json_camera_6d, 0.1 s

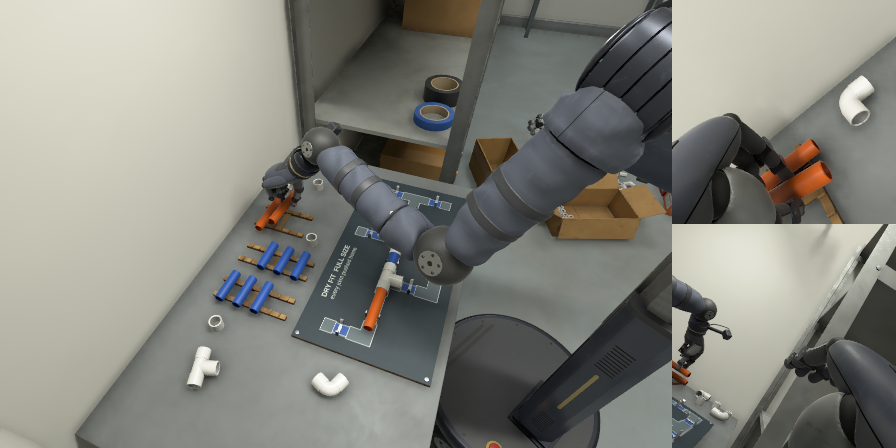R 473 -172 898, -85 27 45, -51 -63 -59, 96, tips 15 -12 123, 21 106 124, 4 106 125, -13 107 122, -28 104 102. L -116 -58 928, 1 68 73, 91 30 -30, 6, tips 15 -31 124, 16 -60 125, 7 -44 64, -10 -41 57, -22 -40 52. Camera 700, -1 -68 -73
{"right": {"position": [0.473, -0.172, 0.898], "rotation": [-0.127, 0.729, -0.672, -0.511, -0.629, -0.585], "gripper": 0.096, "thumb": [0.015, -0.012, 0.123], "index": [0.021, 0.106, 0.124], "middle": [0.004, 0.106, 0.125], "ring": [-0.013, 0.107, 0.122], "little": [-0.028, 0.104, 0.102]}, "left": {"position": [-0.116, -0.058, 0.928], "rotation": [0.422, -0.667, 0.615, 0.907, 0.302, -0.295], "gripper": 0.006, "thumb": [0.015, -0.031, 0.124], "index": [0.016, -0.060, 0.125], "middle": [0.007, -0.044, 0.064], "ring": [-0.010, -0.041, 0.057], "little": [-0.022, -0.040, 0.052]}}

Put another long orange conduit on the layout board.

{"right": {"position": [0.473, -0.172, 0.898], "rotation": [-0.129, 0.730, -0.672, -0.511, -0.629, -0.585], "gripper": 0.096, "thumb": [0.015, -0.012, 0.123], "index": [0.021, 0.106, 0.124], "middle": [0.004, 0.106, 0.125], "ring": [-0.013, 0.107, 0.122], "little": [-0.028, 0.104, 0.102]}, "left": {"position": [-0.093, -0.072, 0.911], "rotation": [0.620, -0.568, 0.541, 0.785, 0.448, -0.429], "gripper": 0.000, "thumb": [0.017, -0.047, 0.119], "index": [0.018, -0.045, 0.120], "middle": [0.007, -0.045, 0.063], "ring": [-0.010, -0.041, 0.057], "little": [-0.021, -0.040, 0.052]}}
